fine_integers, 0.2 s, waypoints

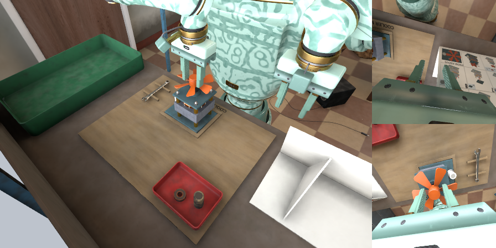R 402 2 992, 1 0 -100, -1 -100 0, 42. L 356 263 1011, 0 0 -100, -2 100 0, 46. Base. Camera 777 321 1375, -47 -44 -76, -66 75 -3
40237,218,99247,31367,-109,230,4159,35580,26272,101077,-247,31391,31,4563,0,0,0

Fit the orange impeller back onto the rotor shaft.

40395,64,100001,31365,-109,221,5959,35611,26246,101033,-245,31404,40,4563,-5,5,1
